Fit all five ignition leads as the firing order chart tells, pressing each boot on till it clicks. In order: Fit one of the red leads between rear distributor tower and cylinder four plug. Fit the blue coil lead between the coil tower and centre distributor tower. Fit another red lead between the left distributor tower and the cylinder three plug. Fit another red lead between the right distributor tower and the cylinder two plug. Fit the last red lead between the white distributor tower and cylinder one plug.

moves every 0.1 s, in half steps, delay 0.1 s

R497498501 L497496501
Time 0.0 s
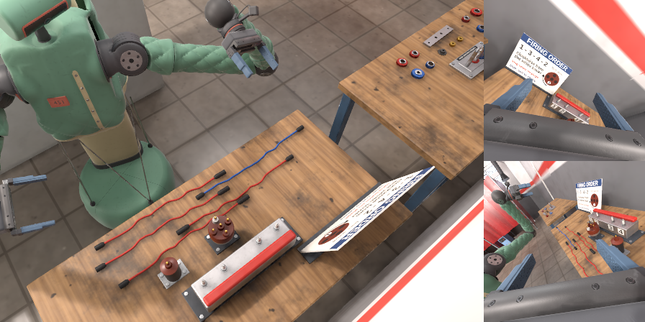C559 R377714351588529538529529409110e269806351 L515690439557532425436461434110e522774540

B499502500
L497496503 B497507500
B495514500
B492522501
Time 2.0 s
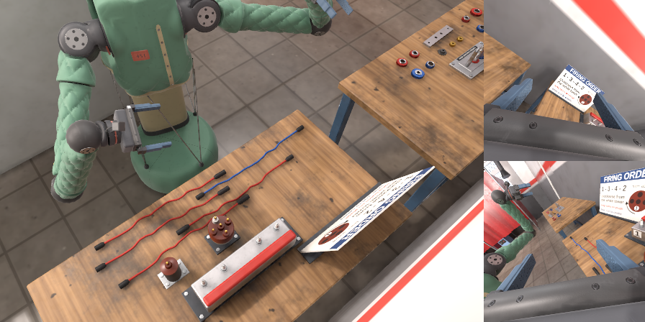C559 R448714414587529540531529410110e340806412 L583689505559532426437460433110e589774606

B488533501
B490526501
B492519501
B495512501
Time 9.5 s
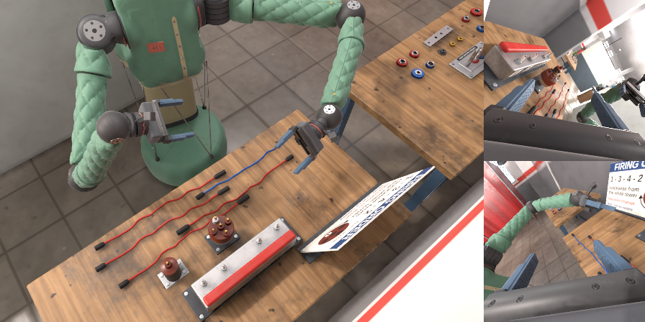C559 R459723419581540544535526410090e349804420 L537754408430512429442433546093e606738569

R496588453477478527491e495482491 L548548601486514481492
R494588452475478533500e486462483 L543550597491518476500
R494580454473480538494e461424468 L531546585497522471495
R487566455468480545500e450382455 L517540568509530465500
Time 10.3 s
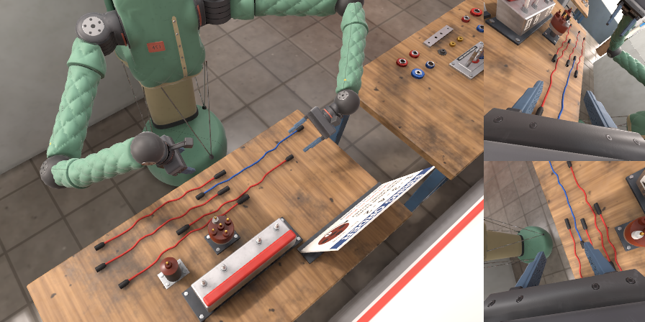C559 R455753399518594528549516414063e341772408 L548774437426559467437459566069e607733582

R484524471467488547500e496366474 L500520522529528452500
R482520471469488543494e493354480 L500516522526524455495
R485518470467488542500e507356488 L500516522526522455500e490454433
R486520468467490542492e520362493 L501516522527522453494e494470452
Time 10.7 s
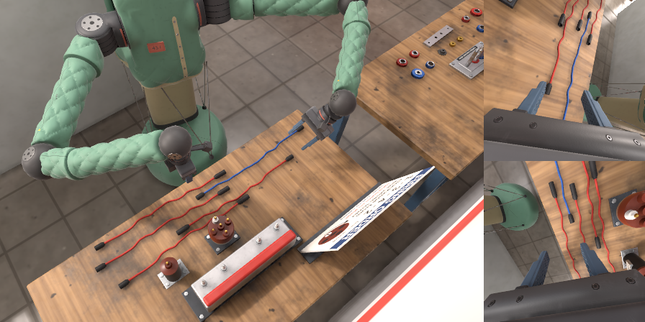C559 R453758393488599508552513416057e340742404 L549778441444582490437466569064e606723571

R485528463467490540500e531384498 L501518518528524449500e482454414
R486542457466488540492e540408502 L503526514531524442493e474440398
R487558449469488532500e542424503 L498526504531522437500e466436390
R489576445472488525491e541428507 L496534500530522435492e460448379
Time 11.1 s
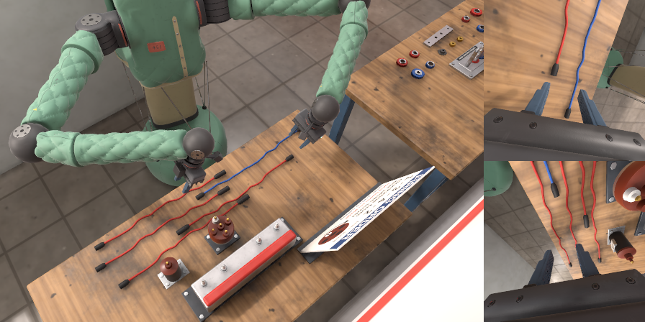C559 R450767384461590483556509417041e345720404 L550784444482597515437477574051e601712554

R490584441476488516500e543432507 L492534492526518433500e451452370
R492592442479488513493e549442508 L489536489525516432494e441458364
R492584447483488510500e547474503 L489532489524512439500e438468371
R496576453484490506500e541510496 L491526490521508446500e436478379
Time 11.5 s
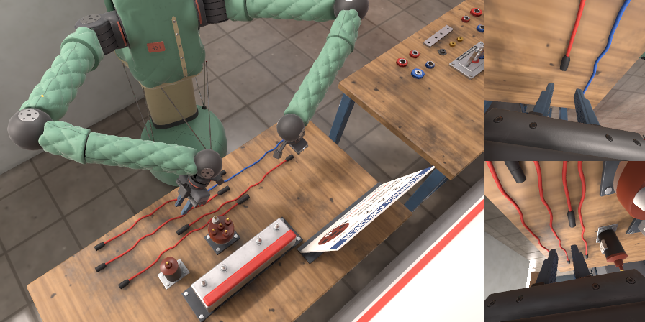C559 R448786371453581466562503421025e353707406 L549792442530590533438492578037e590702529

R497558466488492503500 L492518492514506458500
R497536481 L493510497509504473500
R499514493497498501500 L496502500504502486500
R498502499497498501497
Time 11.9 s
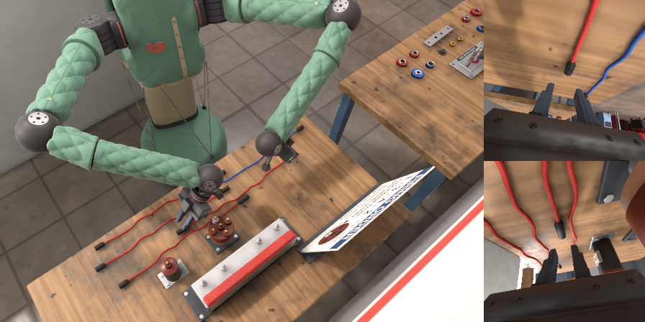C559 R448795365452578460564500424025e355709405 L548795440550578538440500580037e583699517

R499498502498500499497
hold
R499498502
hold
hold
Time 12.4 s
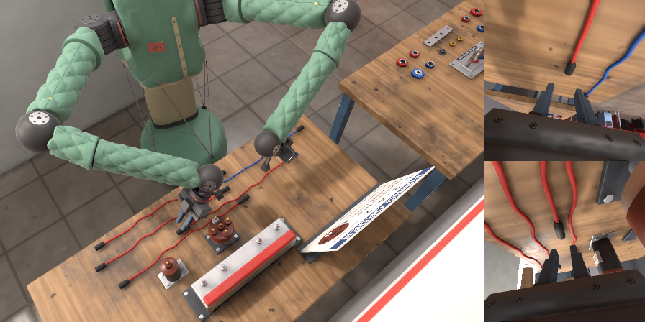C559 R448795366452578459564500424022e355710405 L548795440550578537440500580037e583699517

hold
hold
hold
R497494503 L499498502
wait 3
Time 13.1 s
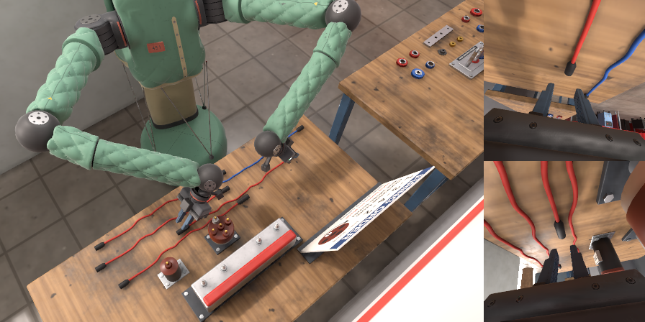C559 R448795366452578459564500424022e355709405 L548795440550578537440500580037e583699517

R498514504 L495512502
R498532504500498500500 L490530502
R498542504 L490540502502502501500
R497542503 L495540502
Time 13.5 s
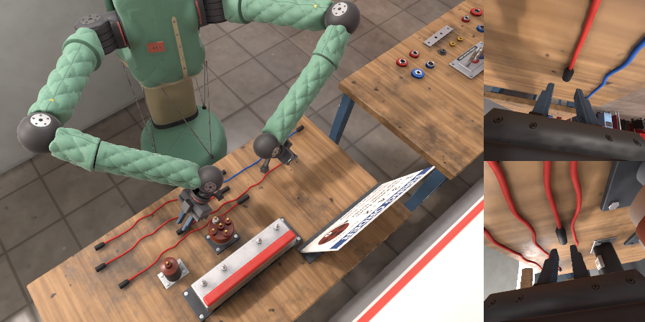C559 R448802366452578459565500424022e356713405 L547802440550578538441499580037e583703515

R497534503 L497532501
R498524504 L497522503
R499512502 L497510503
R499504502 L497502501
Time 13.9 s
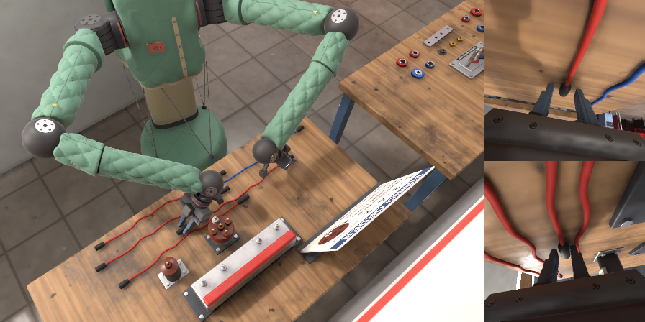C559 R448806366452578459565500424022e357716404 L547807441550578537441500580037e583706514

R497506501
hold
R497506501502500501478 L497498501500500500463
hold
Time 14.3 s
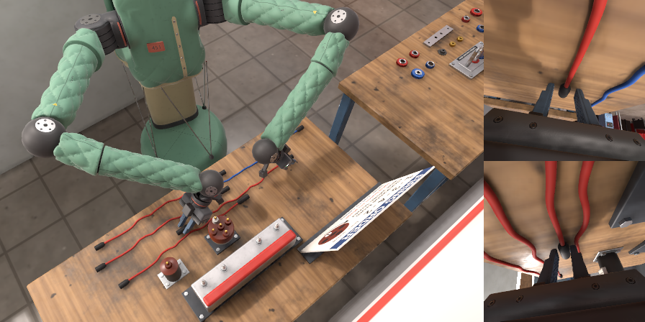C559 R448806366452577458565499424022e357716404 L546807441550578537441500580037e583706513

hold
hold
hold
hold
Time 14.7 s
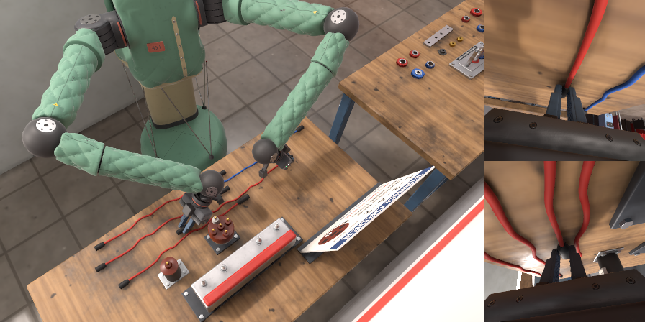C559 R448806366452577459565500424017e357716404 L546807441550578537441500580011e583706513

R497496501507500494500 L498490499496500505500
R498486499513500486500 L496480498490500513500
R499468491523500473500 L488464493479496524500e525500543
R500448480531502463500 L477450482470492535500e531504555
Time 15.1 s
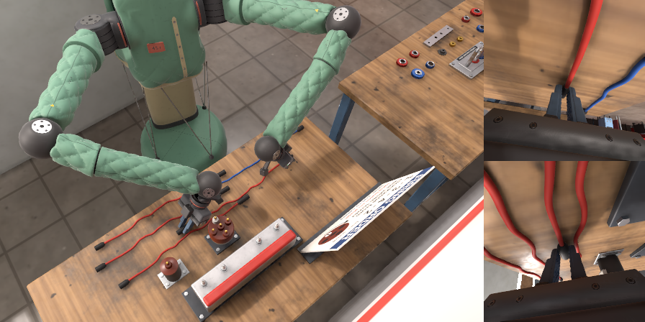C559 R448804365460585466565500424017e351716404 L546804439542585532440500580011e586705520

R500436463539502456500 L464440463461486544500e535514561
R502434444541504450500 L453438447457482549500e532524553
R505436428542506446500 L442438432453476549500e525530539
R507438423542510446500 L434440420451472549500e519534526
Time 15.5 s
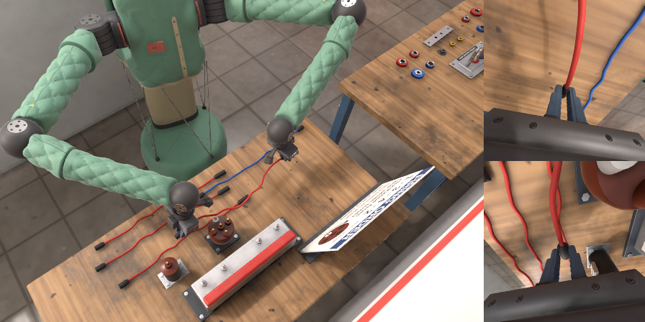C559 R449790354493600495563500422017e336721405 L536791429507600506430501571011e593708533

R514444427536516450500 L430446414451466542500e508528506
R522444433534522451500 L424446402452458536500
R531450448526530455500 L420450396453454528500
R538450451523538456500 L416454390453448523500
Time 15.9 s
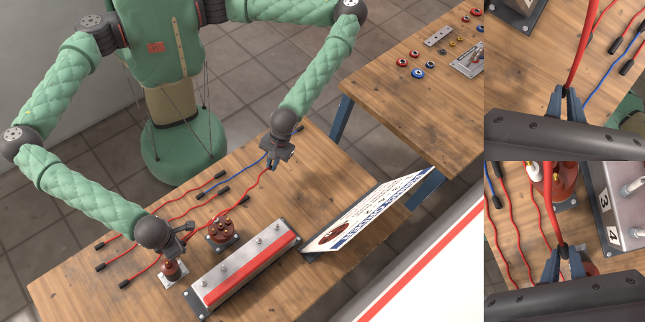C559 R454779340530594517549500413017e334729405 L521780409485594471412500547011e594711533

R539456454518542458500 L419458389454446517500
R539458456515542459500 L423460391456446512500e463518414
R536460457509542463500 L424462392461444505500e448526393
R531462457505542467500 L430468394465440500500e429518376
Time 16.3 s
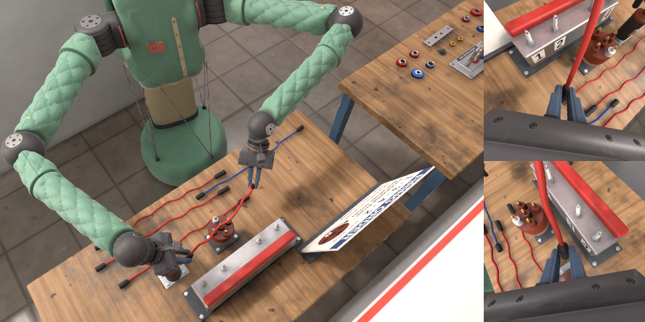C559 R462770329561578513521500402017e332735405 L505772385495579439400500509011e586712517

R527462457503542473500 L431470392470436498500e404504359
R522468459500542478500 L434472394476436496500e387500356
R522476464499538482500 L441480403479438493500e377504360
R520488467497534486500 L451492416483444493500e374498377
